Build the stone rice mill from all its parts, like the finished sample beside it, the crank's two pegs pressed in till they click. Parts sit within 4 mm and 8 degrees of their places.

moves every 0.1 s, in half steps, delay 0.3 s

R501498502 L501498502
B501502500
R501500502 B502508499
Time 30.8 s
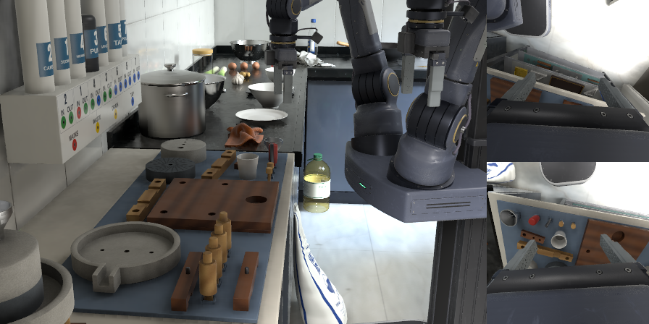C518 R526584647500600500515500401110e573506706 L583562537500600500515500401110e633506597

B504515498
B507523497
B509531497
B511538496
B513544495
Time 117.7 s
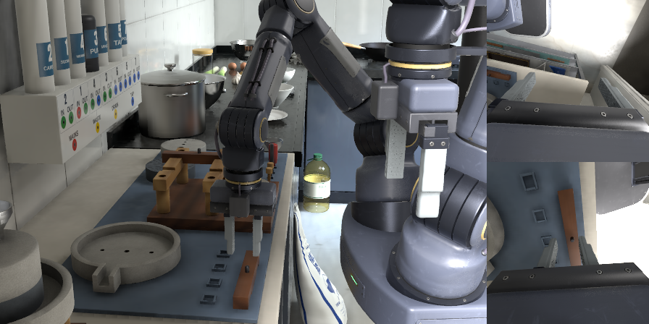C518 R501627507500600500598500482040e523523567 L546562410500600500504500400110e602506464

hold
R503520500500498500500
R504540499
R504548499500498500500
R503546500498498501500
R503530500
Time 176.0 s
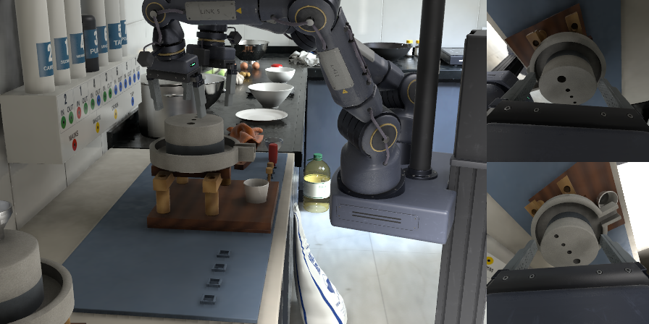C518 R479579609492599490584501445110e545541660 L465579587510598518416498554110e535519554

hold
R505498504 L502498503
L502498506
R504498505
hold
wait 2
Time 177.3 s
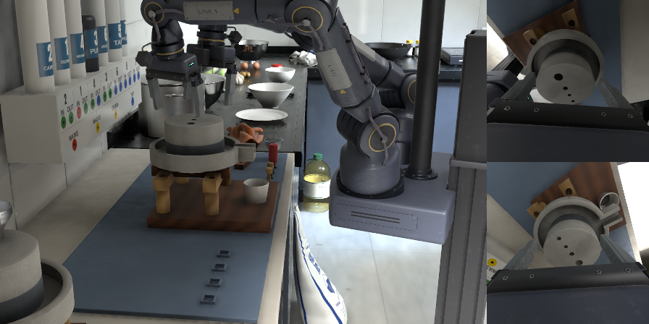C518 R479579613492599490582501443110e546540662 L464579590511598518417498556110e533519556

B500500487
R503500498
hold
hold
hold
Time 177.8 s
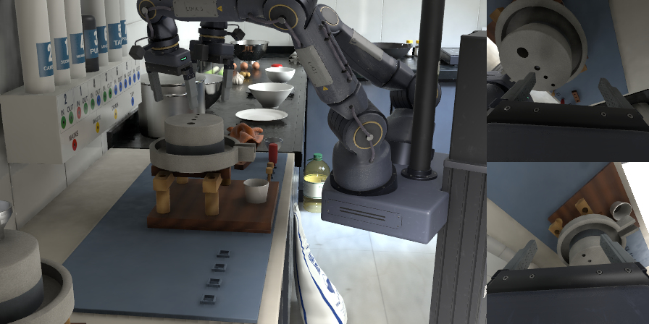C518 R478579629490599491574501433110e551540669 L461579609513598517425499566110e524519566

B499502500
B495511500
L503498498 B489523499
B485530499
B487526499
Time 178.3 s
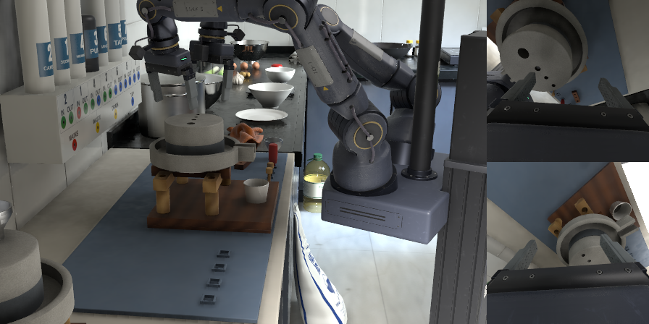C518 R478579629490599491575501433110e551540669 L461579609513598517425499566110e524519565

B494513500
hold
hold
hold
hold
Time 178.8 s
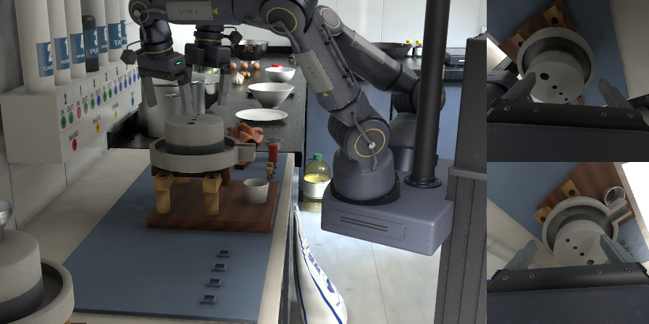C518 R476579614490599492574502433110e550540656 L459580594513598517425498566110e523519552

hold
hold
R504498502
hold
hold
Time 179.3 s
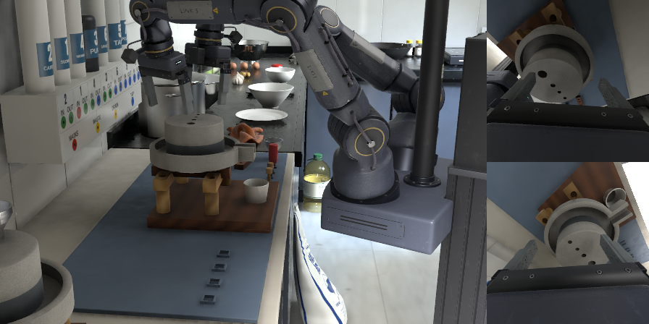C518 R476579616490599491574501433110e550540657 L459579596513598517425498566110e523519553

hold
B504493500
B510481500
B514472500
B513472500
B508484500
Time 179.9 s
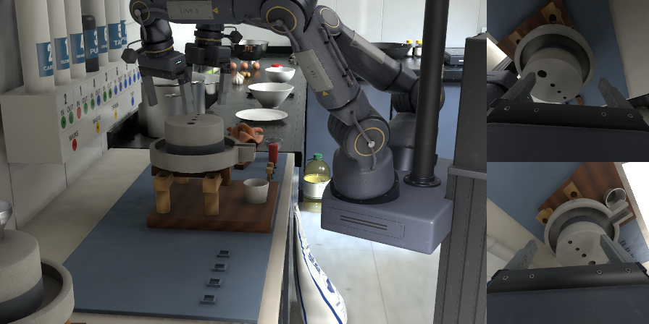C518 R476579617490599491574501433110e550540658 L459579596513598517425498566110e523519554

hold
hold
hold
hold
hold
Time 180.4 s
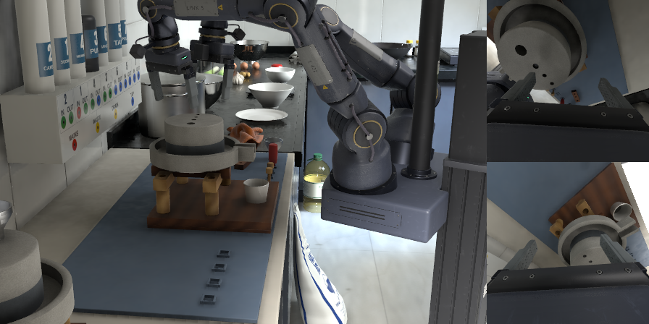C518 R478579630490599491574501433110e551540669 L461579609513598516425499567110e524519566

hold
hold
hold
B497506500
B492517499
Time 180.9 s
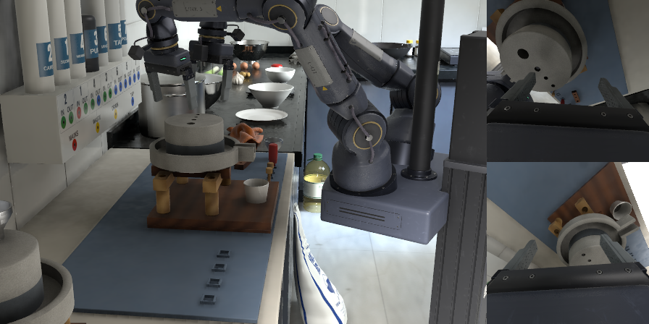C518 R478579629490599491574501433110e551540669 L460579608513598517425498567110e524519565

B487527498
B486528499
B490519499
hold
L505496514
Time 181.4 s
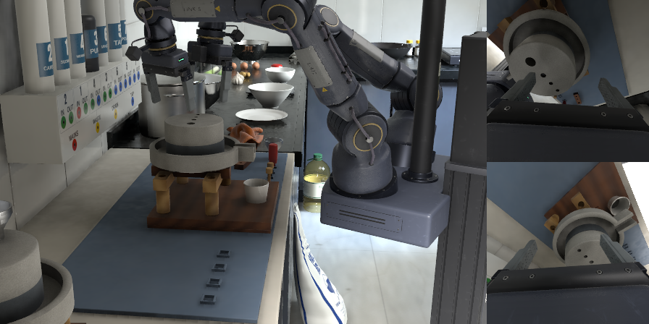C518 R477579622490599491574501433110e550540662 L459579602513598516425499567110e523519558

R504498509
hold
hold
hold
hold
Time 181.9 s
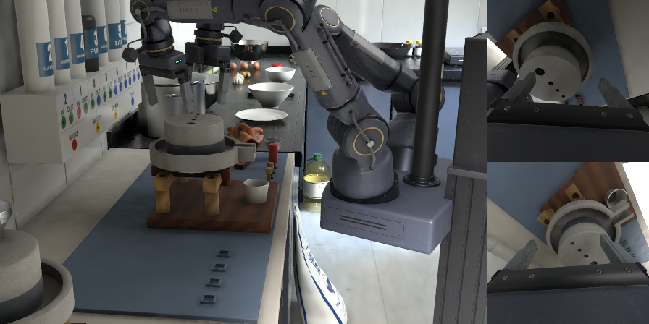C518 R476579618490599491574501433110e550540657 L459579598513598516426499567110e522519553

hold
R521500529500504500500 L512480516500500500460
R540502560502508499500 L521468535500498500460
R554502587500512497500 L533486565497492502460
R559504593500514497500 L543514585492486503460
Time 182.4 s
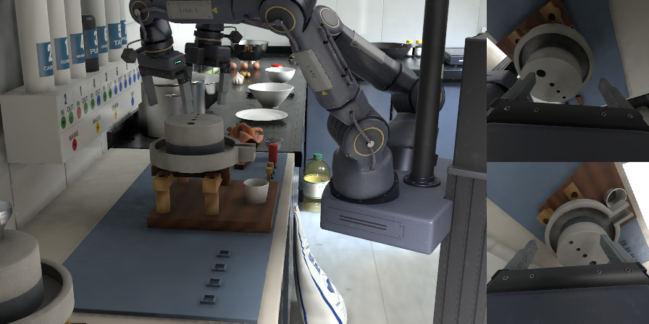C518 R476579617490599491574501433110e550540657 L459579597513598517426498567110e522519553

R560504595500514497500 L548528592492486503460
R562504598502514496500 L548532596494486505465
R560504595502512496500 L547532594495486504500
R561506596502512496500e561478566 L547532594495488504500
R558506596502514496500 L546530593495488504500
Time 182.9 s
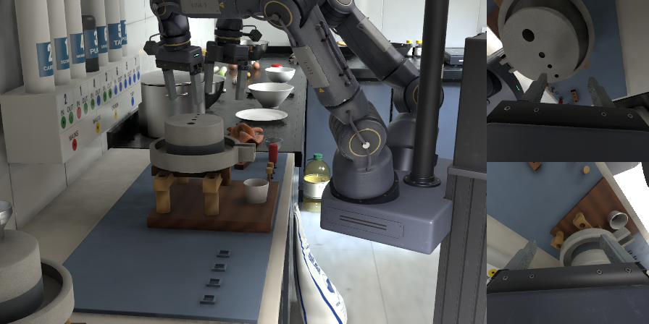C518 R489580639491599493566501425110e563526681 L468579615510599514420500560069e523517558

R558504596502514496500 L548530596495486504500
R560504598502514496500 L551532596494486502500
R561504596502514496500 L549532593494488502500
R559504593502512496500 L546530593495488504500
R560504595502512496500 L548532596495486504500e468524581
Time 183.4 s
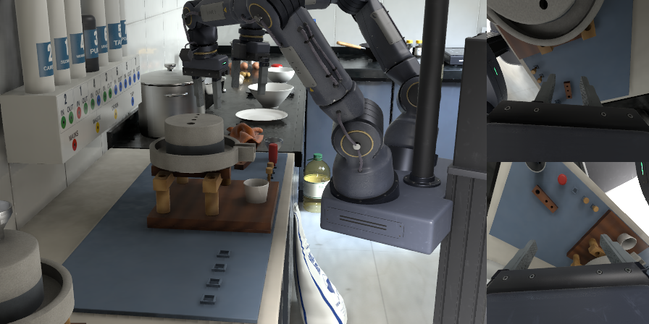C518 R505582665493600496556500417110e581519698 L480588640505599509413500550042e516519568

R559504593502514496500 L545532591494486505500
R558504596502514496500 L547538590494486505500
R560504598502514496500 L543552582495486504500
R560506595502514496500 L537568570497490502500
R559504593503514498500 L524588549498494501500
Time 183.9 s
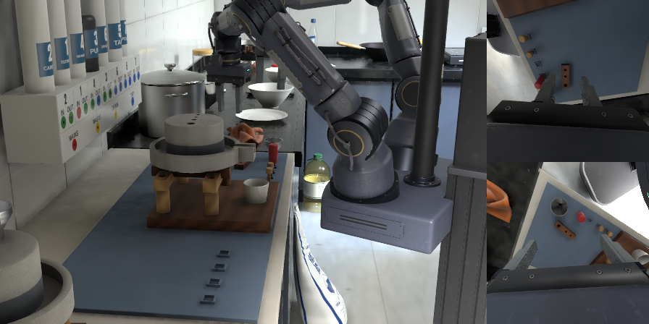C518 R521584691496600498545500411110e600515704 L492598666502600503408500539042e508524589

R557504590503512498500 L515596527
R552504584500512497500 L507592510
R544504570500510497500 L504574502
R526500538502506499500 L500540497e486522508
R510498513 L500514497
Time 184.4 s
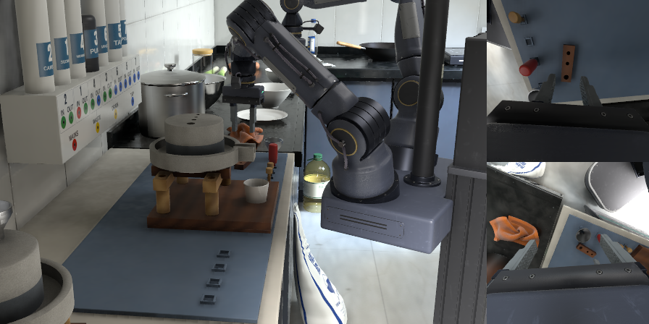C518 R536585717499600499534500406110e614513705 L500618683500600499405500532042e505533609

hold
hold
hold
hold
R499498496 L499498496
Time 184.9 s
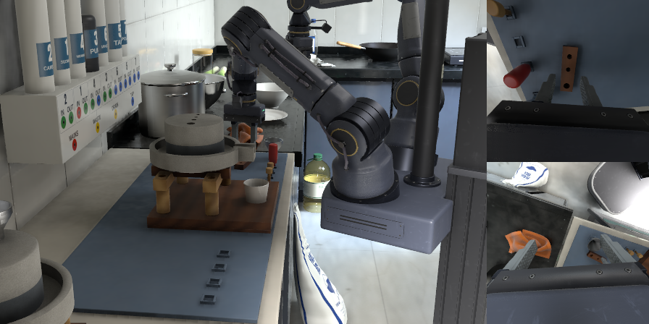C518 R542586727500600500529500404110e617513705 L501629683500600500405500532042e503538612

R498498494
R498498494 L499498496
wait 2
L502502499
L502520499
L500542497
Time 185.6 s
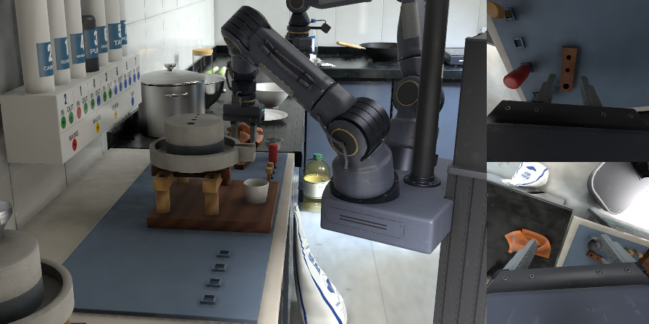C518 R542586726500600500529500404110e616513706 L500628683500600500405500532042e502537611

L500552497
L502548499
L502530499
hold
hold
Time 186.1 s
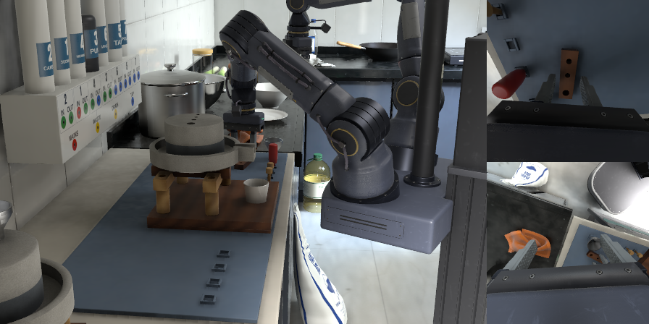C518 R542586726500600500529500404110e616513706 L500636683500600500405500532042e501541614

L500498497500500500460
L500498497500500500460
L502498499500500500460
L502498499500500500463
hold
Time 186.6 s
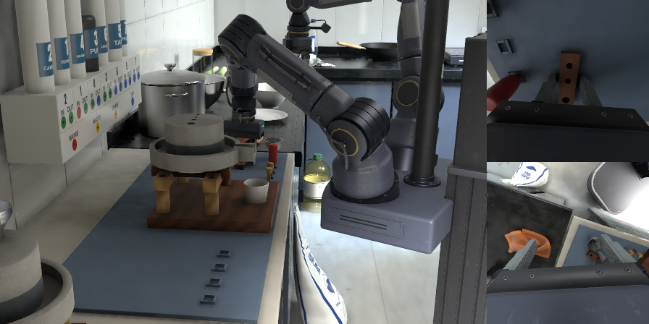C518 R542586726500600500529500404110e617513706 L500640683500600500405500532042e501542615

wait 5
L497474485
L491448472500498500500
L483430450500496500500
L476426433500494500500
L473426426500494500500
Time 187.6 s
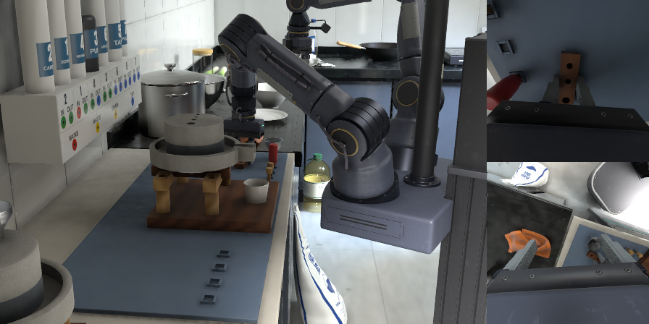C518 R542586726500600500529500404110e616513706 L500638682500600500405500532027e501541613

L470424423500494500500
L471426424499494498500e519464421
L473424423499492498500e524466425
L474424425500492500500e533466431
L474426427498494501500
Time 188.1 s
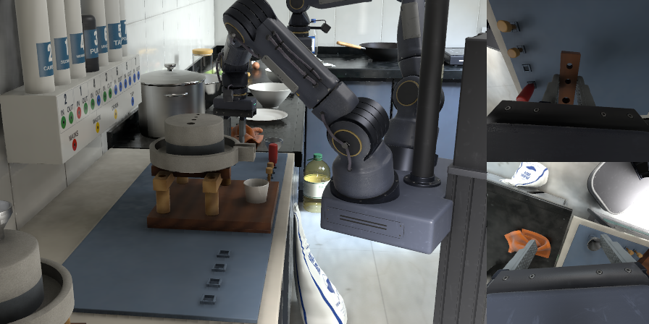C518 R542586726500600500529500404110e616513706 L493619665500600500404499527027e505528594

L473428426498494501500
L471424424500494500500
L473426426500494500500
L471424424499494498500
L474426425499494498500
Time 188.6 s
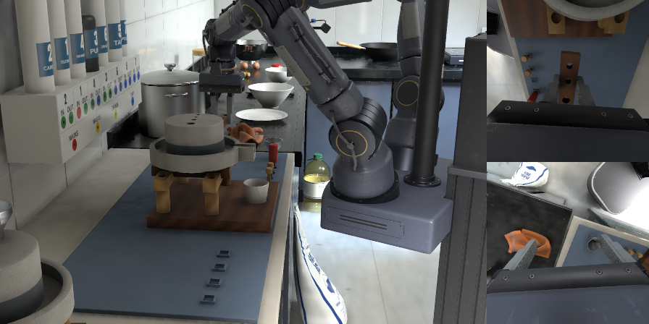C518 R542586726500600500529500404110e616513706 L486598645499600500402499521027e515519575

L473426423498492501500
L471436420498492501500
L473458426500492500500
L481502447
L492542476
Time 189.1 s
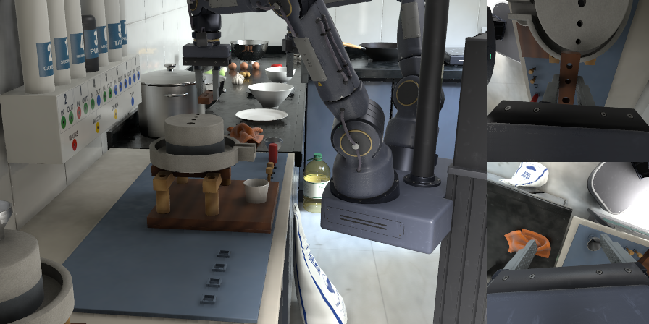C518 R542586726500600500529500404110e616513706 L478578624500600500401500515027e527513564

L500548493
L502532499
L502516499
hold
hold
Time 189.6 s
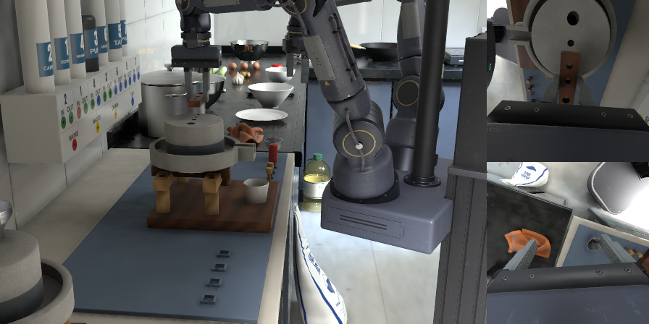C518 R542586726500600500529500404110e616513706 L473580613500600500401500511027e531512561

hold
hold
hold
L503498500
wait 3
L502504499498500501500
L502508499
L503508498
L503508498
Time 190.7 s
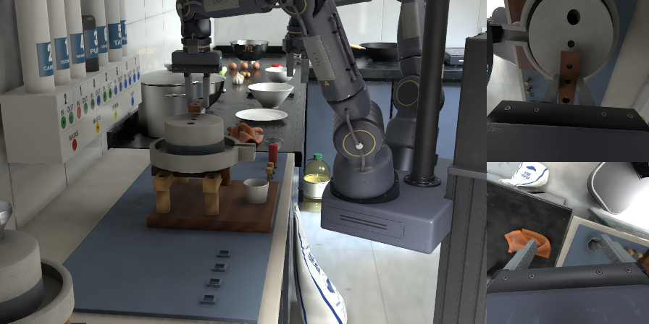C518 R542586726500600500529500404110e616513706 L473582613500600500401500511027e531512561

L502510499
L502512499
hold
hold
L502500499500500500515
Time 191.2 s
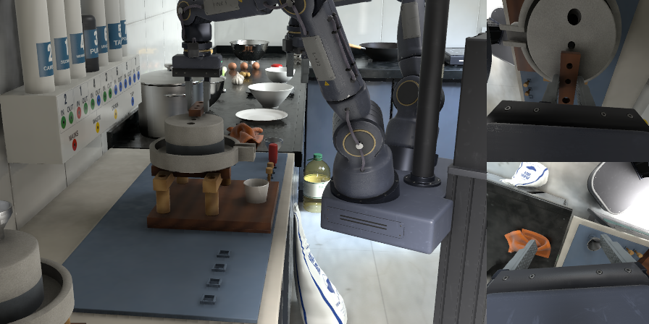C518 R542586726500600500529500404110e616513706 L473585613500600499401500511027e530512561

hold
hold
hold
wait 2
L504494499498500501492
L510474500
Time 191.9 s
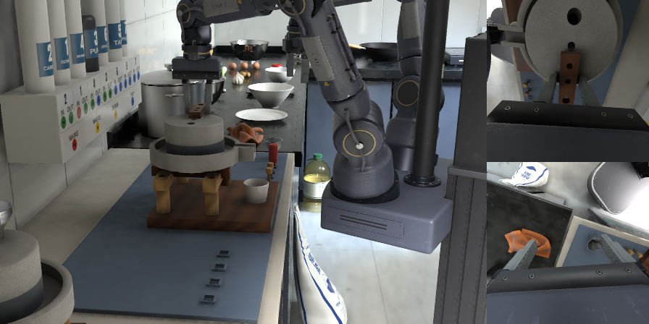C518 R542586726500600500529500404110e616513706 L473586613500600499401500511042e530513561

L518454501500500500500
L544444502
L569446506
L580472518500490500500
L580502531500478500500
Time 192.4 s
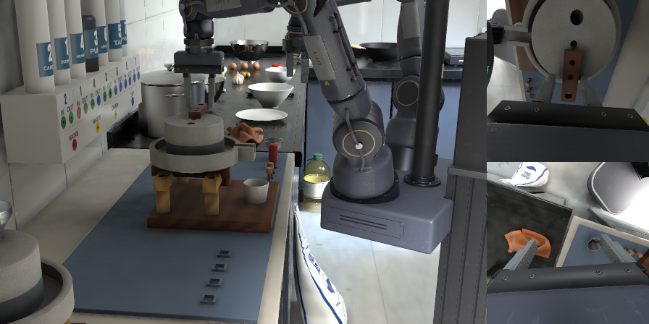C518 R542586726500600500529500404110e616513706 L475581613499600499401500511040e532512560

L569534539500466500500
L559556546502460499500
L554568550502458499500
L551570549502460499500
L551568549502460499500
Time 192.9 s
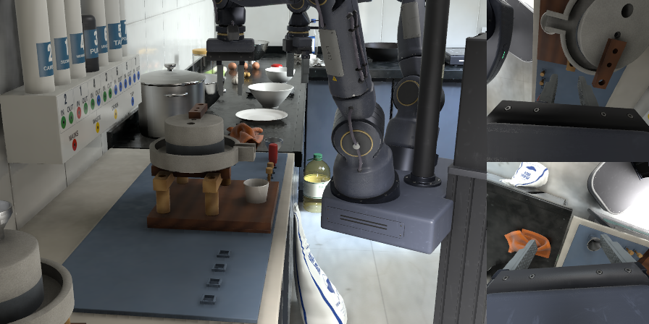C518 R542586726500600500529500404110e616513706 L494577619499600498400499496034e542509559

L553568548502460499500
L553570548501458502500e447514536
L547570547501458502500
L537576537502468499500
L529578526502482499500
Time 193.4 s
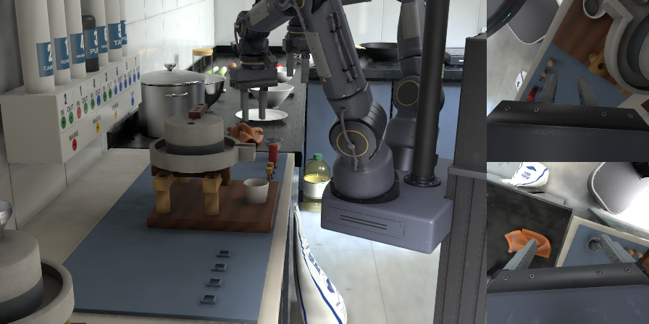C518 R542586726500600500529500404110e616513706 L508596633500600499409500459034e533510564

L517572513503490500500
L507558502
L503534498500500500500
L502510499
hold
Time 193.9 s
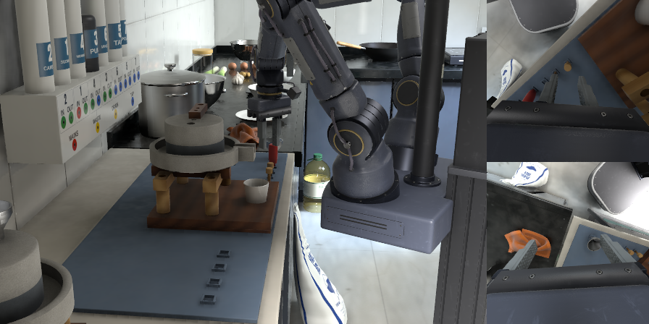C518 R542586726500600500529500404110e616513706 L517617642500600500421500438034e520515577

hold
hold
hold
L500500497
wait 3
L500520497
L500542497
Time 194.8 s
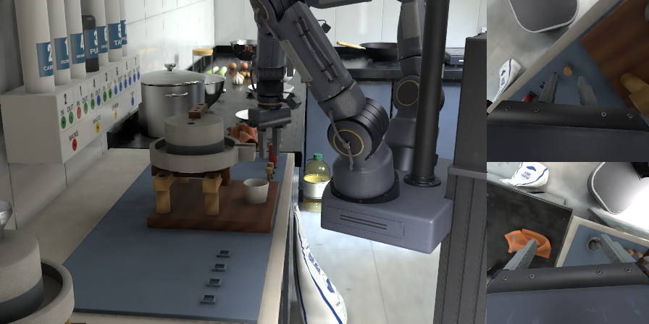C518 R542586726500600500529500404110e616513706 L517622642500600500421500438034e518516579

L500552500
L500548500
L500528497
hold
L502500499
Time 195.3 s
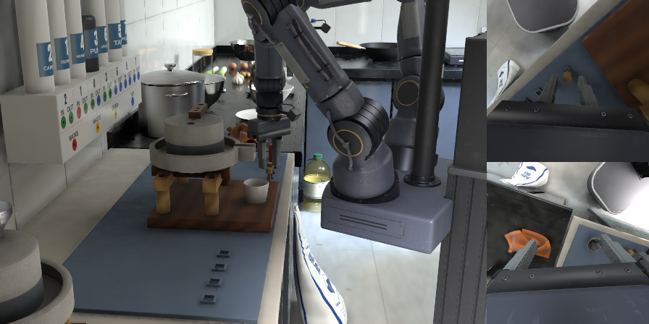C518 R542586726500600500529500404110e616513706 L517630642500600499421500438034e514519583

L502500499501500502466
L502498499
hold
hold
hold
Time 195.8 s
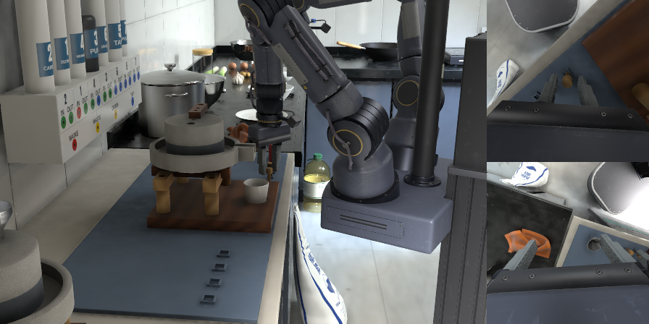C518 R542586726500600500529500404110e616513706 L517633642500600500421500438034e512520585

hold
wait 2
L502470499
L499440498
L495422494
L489416488500498500500e538480447
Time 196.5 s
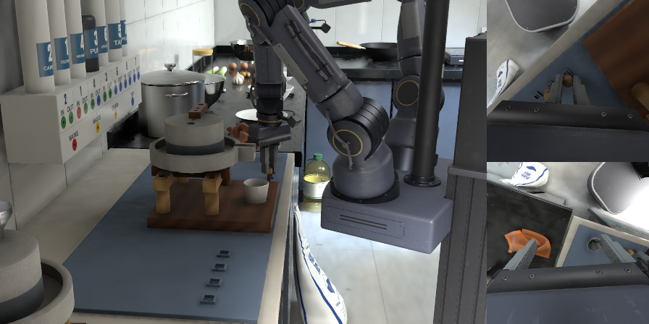C518 R542586726500600500529500404110e616513706 L517632642500600500421500438016e513520585

L476414478500492500500
L463416467499486498500
L451420457499480498500
L442424448500478500500
L437424445500478500500
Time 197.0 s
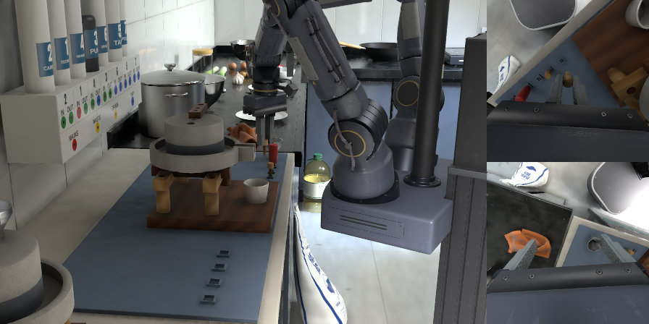C518 R542586726500600500529500404110e616513706 L513610638499600500424500435016e523514572

L438426446500478500500
L435424446500476500500
L438426446498478501500
L438426446498478501500
L438426446500478500500
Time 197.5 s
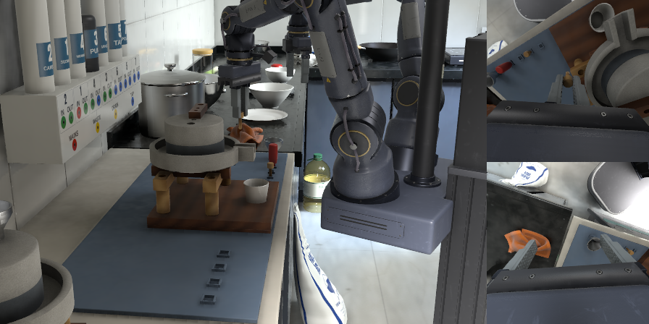C518 R542586726500600500529500404110e616513706 L496589625500600501439501421016e537510561

L437426445500478500500
L439432448498480501500
L452468458498484501500
L465502469498488501500
L483522483500492500500
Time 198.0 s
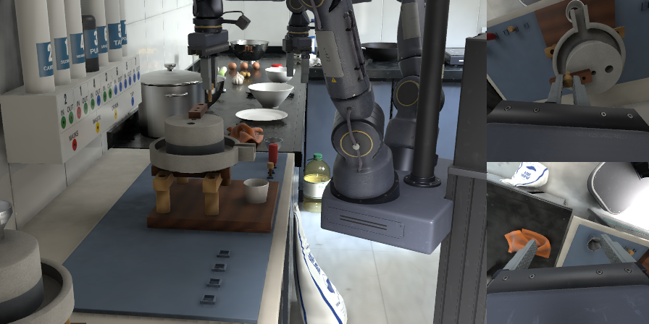C518 R542586726500600500529500404110e616513706 L479569610500600501456501410016e539510559

L496524495
L504514499
L504504499
hold
hold
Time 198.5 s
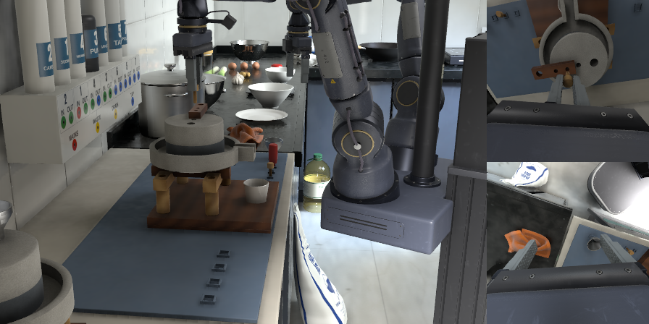C518 R542586726500600500529500404110e616513706 L472570605500600500464501407016e537510560

L501504502498500501500
L501508502
L503514500
L504520499
L502522499
L502520499
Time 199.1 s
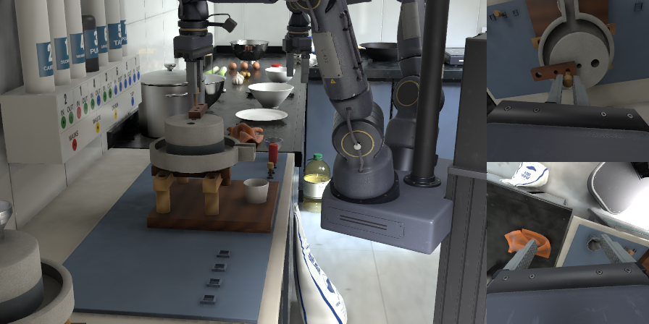C518 R542586726500600500529500404110e616513706 L472572605500600500464500407016e537510560

L502522499
L502522499
L502514499
hold
hold
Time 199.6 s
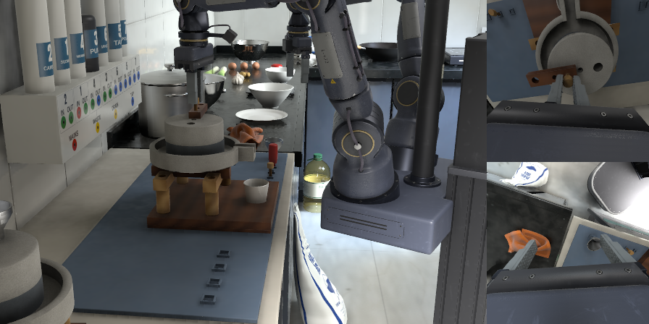C518 R542586726500600500529500404110e616513706 L472578605500600500464500407016e536511560

L502508499
L502514499
L503520500
L502522499
L502526499
L502526499
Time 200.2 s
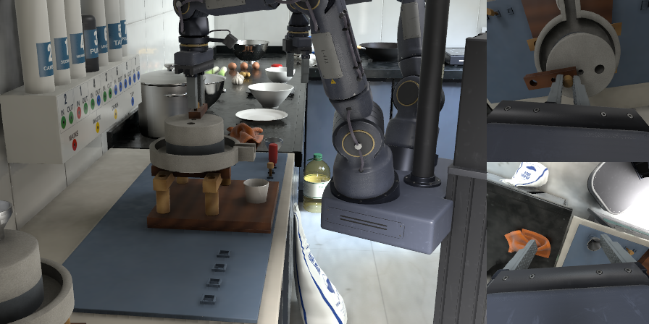C518 R542586726500600500529500404110e616513706 L472581605499600500464500407016e536511560

L502524499
hold
hold
L502510499
L500498500500500500500
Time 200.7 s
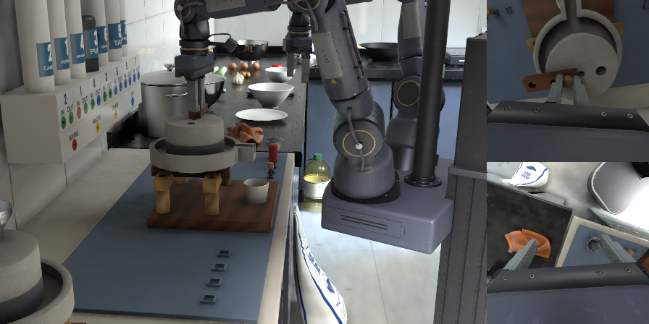C518 R542586726500600500529500404110e616513706 L472582605499600500464500407016e535511560

L500496500
hold
hold
hold
L502496499500500503518
hold
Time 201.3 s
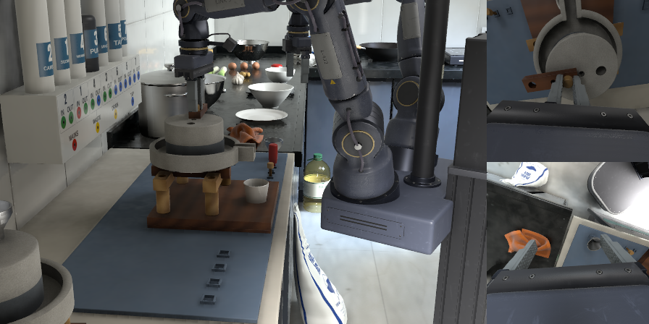C518 R542586726500600500529500404110e616514706 L472582605500600500464500407016e535511560

hold
hold
hold
hold
L503494500
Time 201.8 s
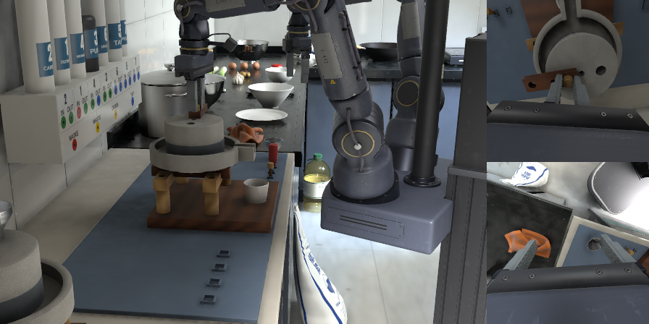C518 R542586726500600500529500404110e616513706 L472582605499600500464499407026e536511560

L511474502
L527452503
L555444507
L576450516500502500500
L582486534500510500500
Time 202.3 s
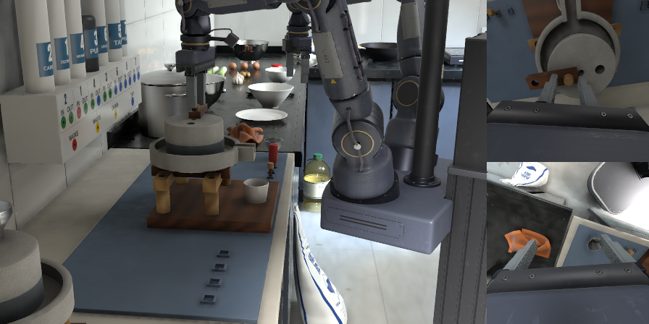C518 R542586726500600500529500404110e616513706 L474578606499600499464499407034e537510560

L575526551500518497500
L560556560500522497500
L548570562500522500500
L544574560500520500500
L544576562502520499500
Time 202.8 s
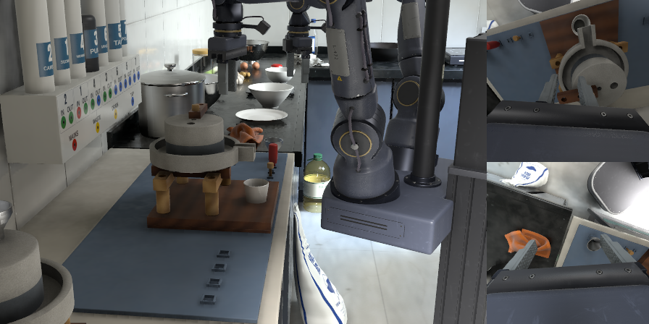C518 R542586726500600500529500404110e616513706 L493575615499600500455499411034e546508557

L544576562502520499500
L545576564502522499500e432516535
L542572561502520499500
L544576562502520499500
R502500499 L545576561500522500500
